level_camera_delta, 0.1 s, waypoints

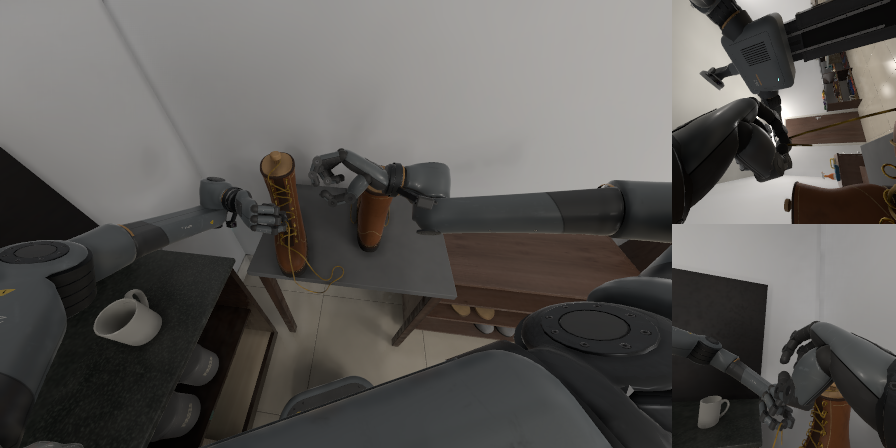R -38 284 326, -86 45 -25, -51 -72 46, 3, tips 17 32 107, 25 60 109, 6 44 75, -13 40 67. L -118 418 363, 96 25 8, -18 42 89, 0, tips 17 -39 108, 24 -50 109, 6 -45 65, -13 -42 58. Base. Camera 632, 0 76 65, 100 0 0

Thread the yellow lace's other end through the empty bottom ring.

R509505499501504499501t500501500i500499500m500500500r500500500 L507530503500499500500t501497499i500504498m500500500r500501500 B500500500
